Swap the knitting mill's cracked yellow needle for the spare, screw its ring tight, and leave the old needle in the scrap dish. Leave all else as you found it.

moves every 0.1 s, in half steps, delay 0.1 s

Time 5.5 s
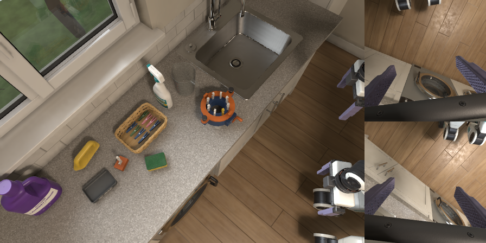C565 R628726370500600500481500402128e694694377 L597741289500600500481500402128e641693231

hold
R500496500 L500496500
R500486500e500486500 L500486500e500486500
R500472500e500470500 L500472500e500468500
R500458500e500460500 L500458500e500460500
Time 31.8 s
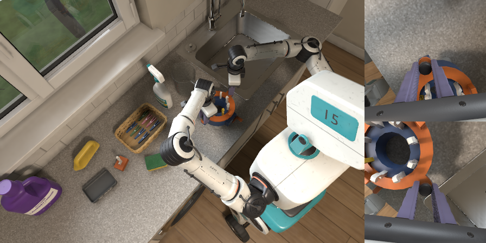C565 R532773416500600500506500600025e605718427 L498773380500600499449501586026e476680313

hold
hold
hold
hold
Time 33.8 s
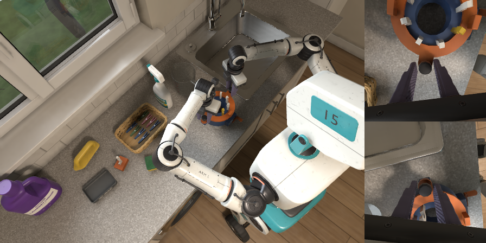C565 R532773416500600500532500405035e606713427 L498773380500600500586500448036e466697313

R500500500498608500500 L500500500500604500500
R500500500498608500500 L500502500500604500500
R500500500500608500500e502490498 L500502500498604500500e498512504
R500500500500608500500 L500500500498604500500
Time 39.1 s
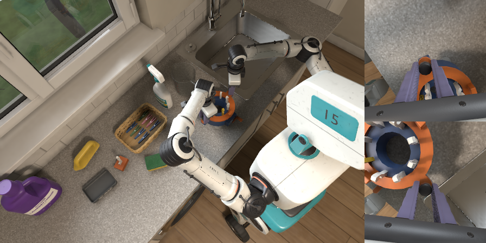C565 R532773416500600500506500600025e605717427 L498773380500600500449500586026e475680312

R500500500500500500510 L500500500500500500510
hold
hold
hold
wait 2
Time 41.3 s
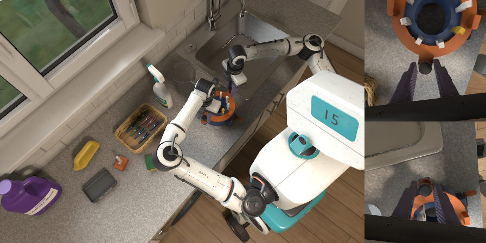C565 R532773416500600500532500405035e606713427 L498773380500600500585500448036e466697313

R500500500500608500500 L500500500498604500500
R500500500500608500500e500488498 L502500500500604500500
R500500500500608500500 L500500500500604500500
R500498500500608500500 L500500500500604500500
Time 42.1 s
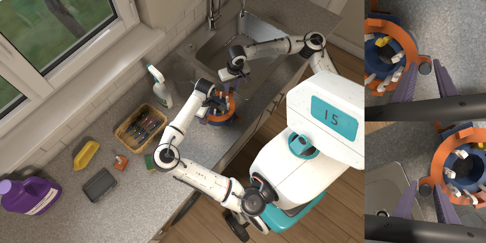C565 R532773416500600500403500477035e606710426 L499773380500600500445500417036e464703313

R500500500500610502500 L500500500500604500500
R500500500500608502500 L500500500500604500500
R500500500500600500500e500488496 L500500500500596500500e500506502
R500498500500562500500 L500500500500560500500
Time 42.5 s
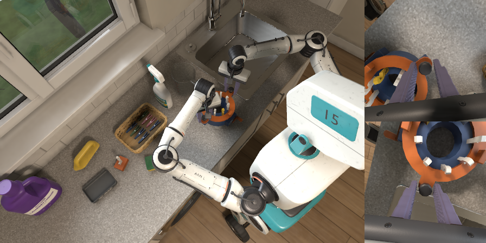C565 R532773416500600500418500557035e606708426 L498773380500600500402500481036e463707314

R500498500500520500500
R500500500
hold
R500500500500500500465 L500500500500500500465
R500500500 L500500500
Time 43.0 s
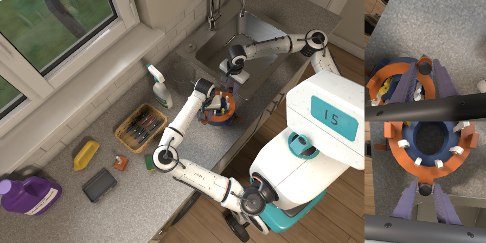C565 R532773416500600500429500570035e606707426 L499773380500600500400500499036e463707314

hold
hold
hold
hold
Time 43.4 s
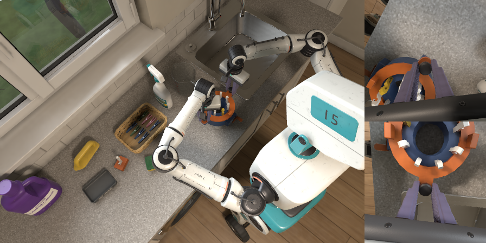C565 R532773416500600500429500571025e606707426 L499773380500600500400500499026e463707314

R500500500500492500500 L500500500500492500500
R500500500500454500500 L500500500500456500500
R500500500500412500500 L500500500500416500500
R500500500500394500500e500508502 L500500500500398500500
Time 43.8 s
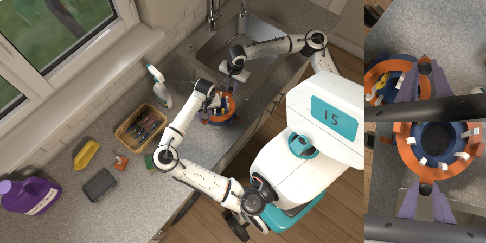C565 R532773416500600500414500551025e606707426 L499773380500600500403500475026e463707314

R500500500500392500500 L500500500500396500500
R500500500500392500500 L498500500500396500500e504482498
R500500500500392500500 L498500500500394500500
R500500500500392500500 L498500500500394500500
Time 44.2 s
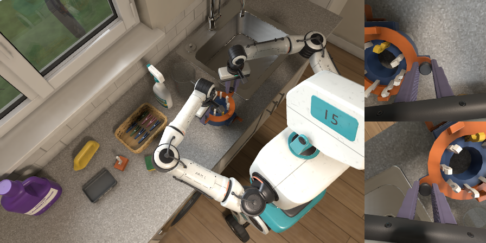C565 R532772416500600500404500471025e606710426 L499773380500600500450500413026e463704313

R500500500500392500500e498504500 L498500500500396500500
R500500500500392498500 L498500500500396500500e506482499
R502500500500390500500 L498500500500396500500
R502500500500390500500 L498500500500396500500
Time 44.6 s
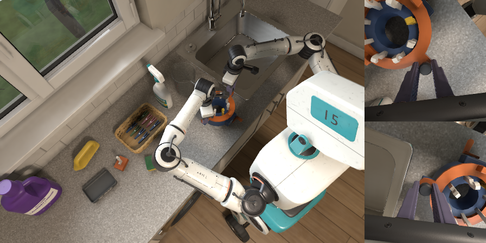C565 R532772416500600500457500410025e606711427 L499772380500600500528500404026e464701313

R502500500500392498500 L498500498500394500500
R502500500500392498500e498506500 L498500498500394500500e506480497
R502500500500392500500 L498500498500396500500
R502500500500392500500 L498500498500396502500
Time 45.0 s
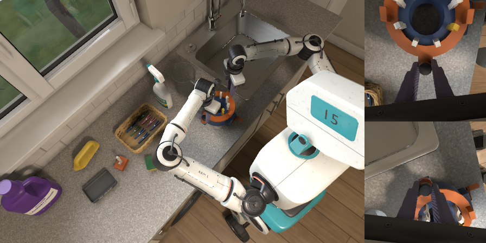C565 R532772416500600500539500408025e606714427 L499772380500600500589500454026e466697313

R502500500500392498500e498502500 L498500498500396500500
R502500502500392498500 L500500498500396500500
R502500502500390500500 L500500498500396502500e514474499
R502500502502392500500 L500500498500394500500
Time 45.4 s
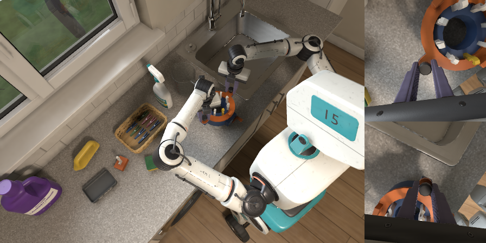C565 R532772416500600500594500467025e605715427 L498772380500600500595500532026e467693313

R500500502502392500500e498502500 L500500498498394500500
R500500502500392500500 L500500498498396500500
R500500502500392500500 L500500498500396500500
R500500502500392500500e500502500 L500500498500396500500
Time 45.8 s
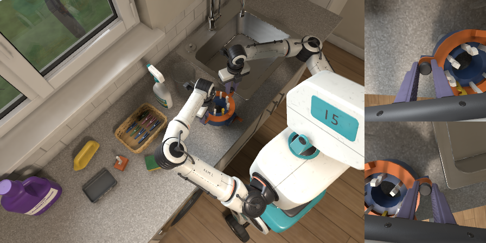C565 R532772416500600500588500548025e605716427 L498772380500600500542500591026e470688312

R500500502500392500500 L500500498500396500500e522472502
R500500502500390500500 L502500498500396500500
R500500502500398500500 L502500500500402500500
R500500500500438500500 L500500500500440500500
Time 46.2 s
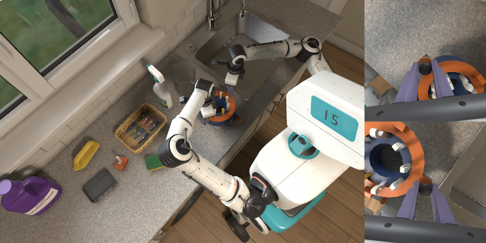C565 R532772416500600500524500597025e605717427 L498772380500600500464500593026e474683312

hold
R500500500500496500500 L500500500500498500500
hold
hold
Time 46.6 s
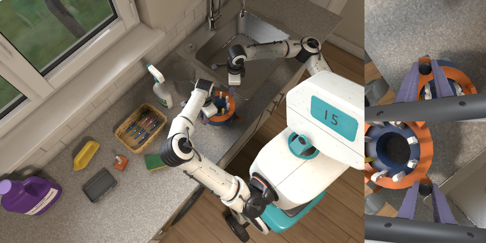C565 R532772416500600500506500600025e605718427 L498772380500600500449500586026e475681312

R500500500500502500510 L500500500500500500510
hold
hold
hold
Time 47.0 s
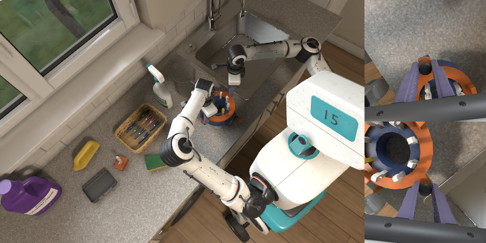C565 R532772416500600500507500600027e605718427 L498772380500600500449500586035e475681312

hold
hold
R500500500500506500500 L500500500500508500500
R500500500500546500500e504494500 L500500500500544500500
R498500500500588500500 L500500500500584500500
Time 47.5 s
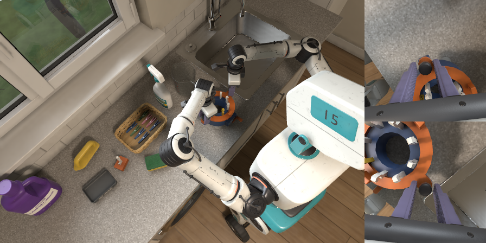C565 R532772416500600500508500600035e605718427 L498772380500600500451500587036e475681312

R498500500500604500500 L500500500500602500500
R500502500500608500500e504494500 L500502500500604500500
R502500500500610500500 L500500500500604500500
R500500500500608500500 L502500500500604500500
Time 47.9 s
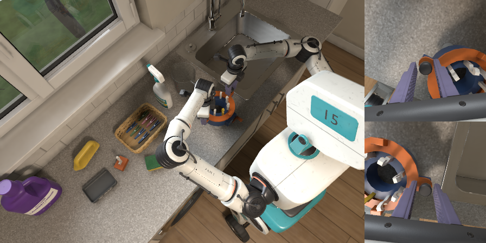C565 R532772416500600500574500568035e605717427 L498772380500600500520500598036e471686312

R500500500500608500500e500492498 L500500500500604500500e490518501
R500500500500608500500 L500500500500604500500
R500498500500608500500 L500500500500604500500
R500500500500608500500e498490498 L500500500500604500500
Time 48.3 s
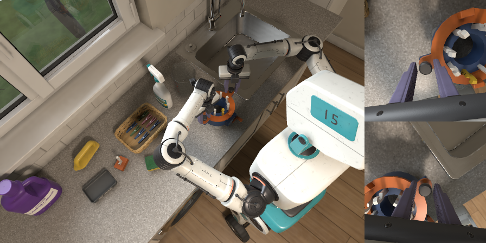C565 R532772416500600500600500491035e606715427 L498772380500600500585500553036e468691312

R500502500500608500500 L500500500500604500500e494516501
R500500500500608500500 L500500500500604500500
R500498500500610500500 L500500500500604500500
R500500500500610500500 L500502500500604500500
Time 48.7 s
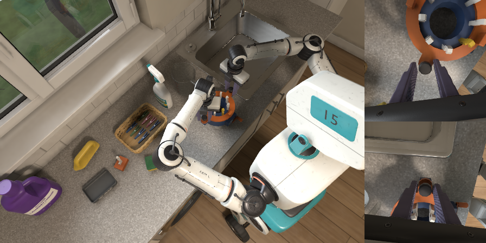C565 R532772416500600500560500420035e606714427 L498772380500600500597500476036e466695312

R500500500500608500500e496490498 L500500500500606500500
R500500500500608500500 L500500500498606500500e496512504
R500500500498608500500 L500500500498604500500
R500500500498608500500 L502500500500604500500
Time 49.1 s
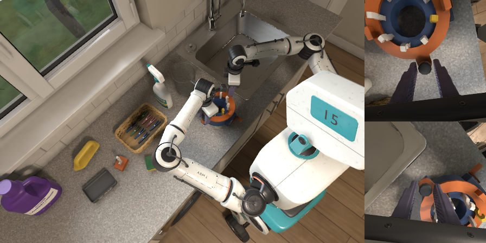C565 R532772416500600501480501402035e606712427 L498772380500600500550500413036e465700313

R500502500500608500500 L500502500500604500500
R500500500500608500500e500488498 L498500500500604500500e498510502
R500500500500608500500 L500500500500604500500
R500498500500608500500 L500500500500604500500
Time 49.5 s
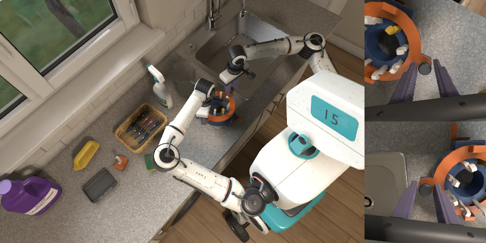C565 R532773416500600500414500448035e606710427 L498773380500600500472500404036e464703313

R500500500500608500500e502490498 L500500500498604500500
R500500500500608500500 L500500502500604500500
R500500498500608500500 L502500500500604500500
R500500500500602500500e502488498 L500500498500598500500e500506502
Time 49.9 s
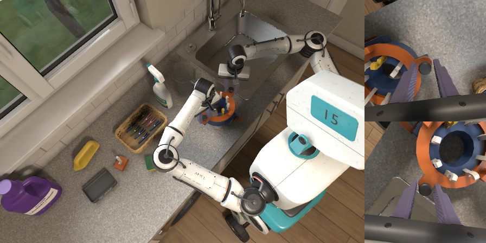C565 R532772416500600500404500529035e606708426 L498772380500600500411500454036e463706314

R500500500500562500500 L500500500500560500500
R500500500500520500500 L500500500500520500500
hold
R500500500
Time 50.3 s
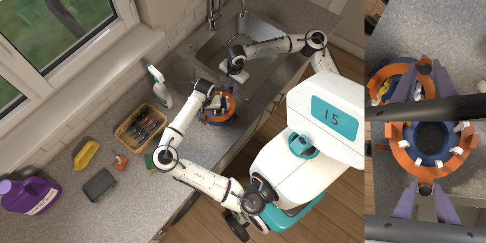C565 R532772416501600500429500571035e606707426 L499772380500600500400500499036e463707314

R500500500500500500465 L500500500500498500465
hold
hold
hold
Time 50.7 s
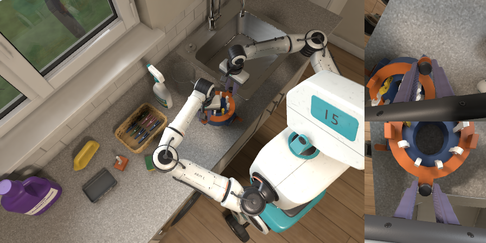C565 R532772416501600500429500571026e606707426 L499772380500600500400500498026e463707314

hold
hold
R500500500500492500500 L500500500500494500500
R500500500500454500500 L500500500500456500500
R500500500500412500500 L500500500500416500500
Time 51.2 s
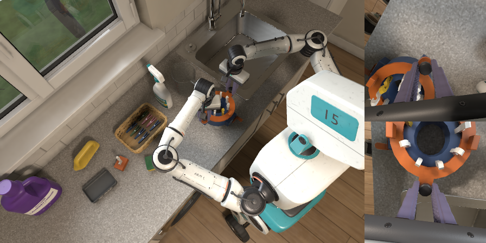C565 R532772416500600500424500565025e606707426 L499772380500600500400500492026e463707314

R500500500500394500500e502508502 L500500500500398500500
R500500500500392500500 L500500500500396500500
R500500500500392500500 L498500500500396500500e506482501
R500500500498392500500 L498500500500396500500
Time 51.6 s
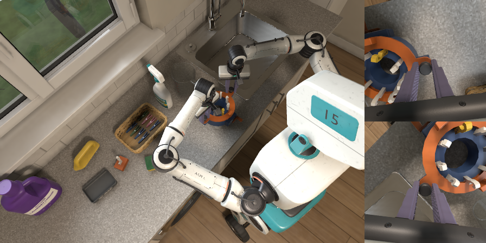C565 R532772416500600500400500491025e606709426 L499772380500600500434500425026e463706314

R500500500498392500500e500504500 L498500500500394502500
R500500500500392500500 L498500500500394500500
R500500500500392500500 L498500500500396500500e504482496
R500500500500390500500 L498500500500396500500
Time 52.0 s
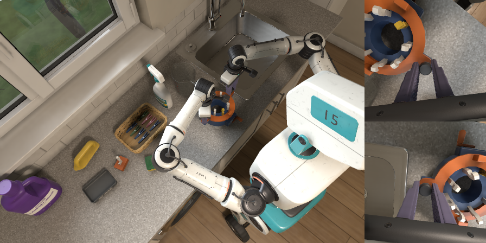C565 R532772416500600500440500420025e606711427 L499772380500600500509500400026e464702313

R500500500500390500500 L498500500500396500500
R500500500500392500500 L498500498500396500500
R500500500500392500500e500504500 L498500498500394502500e508478499
R500500500500392500500 L498500498498394500500
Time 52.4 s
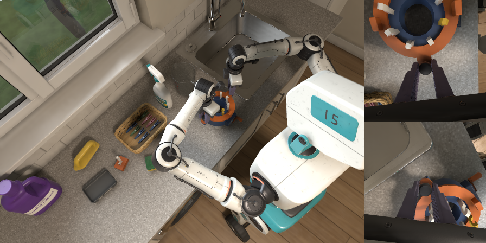C565 R532772416500600500519500402025e606714427 L499772380500600500578500437026e465699313

R500500500500392500500 L498500498500396500500
R500500500500392500500e496502500 L498500498500396502500
R500500500500392500500 L500500498498396500500e512476501
R500500500500392500500 L500500498500396500500
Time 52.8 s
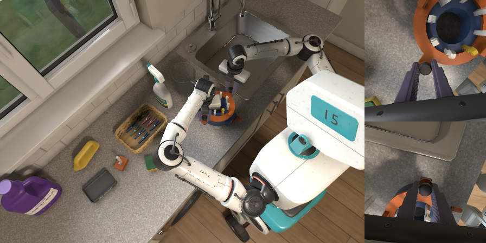C565 R532772416500600500585500448025e606714427 L499772380500600500599500513026e467695313

R500500500500390500500 L500500498500396502500
R500500500500390500500 L500500498498396500500
R500500500500392500500e498502500 L500500498500394500500e514476499
R500500500500392500500 L500500498500394500500
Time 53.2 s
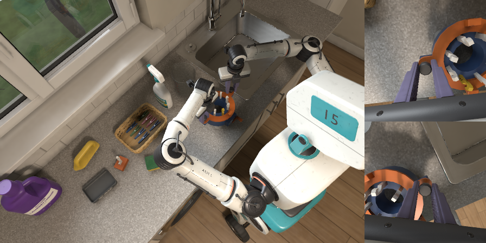C565 R532772416500600500596500529025e605716427 L498772380500600500560500580026e469690312

R500500500500392500500 L500500498500396500500
R500500500500392500500 L500500498500396500500
R500500500500390500500e498500500 L500500498500396500500e520472502
R500498500500398500500 L500500500500404500500
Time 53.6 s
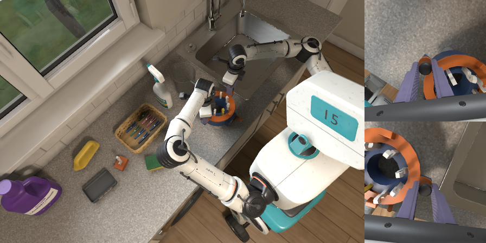C565 R532772416500600500543500590025e605718427 L498772380500600500483500599026e472685312

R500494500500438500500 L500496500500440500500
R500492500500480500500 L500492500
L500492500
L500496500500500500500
